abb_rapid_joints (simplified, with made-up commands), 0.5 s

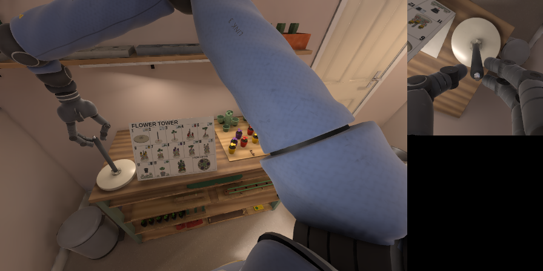R joints 123 0 -114 89 -66 33 78, 741 187 257, 0 0 -100, -18 98 0, 24, tips 0 -24 177, 15 23 178, -15 23 178. Torso joints 601. Base. Head -25 39. Camera 135 -38 648, 70 -33 -63, -42 -91 0
MoveAbsJ [123.4,-0.3,-114.3,88.7,-66.4,33.4,78.4], v10, fine, tool0;
g_MoveTo 24.1;
Set_thumb [0.0,-23.8,176.7];
Set_index [15.2,22.9,178.1];
Set_middle [-15.2,22.7,177.9];
Set_torso [601.3];
Set_base [0.0,0.0,0.0];
Set_head [-25.0,39.1];

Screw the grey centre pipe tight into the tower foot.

MoveAbsJ [127.7,-2.3,-120.8,89.5,-57.6,37.6,29.5], v60, fine, tool0;
Set_thumb [0.0,-23.7,176.7];
Set_middle [-15.2,22.8,177.9];
Set_base [-0.1,-0.1,0.0];
Set_head [-24.9,39.1];
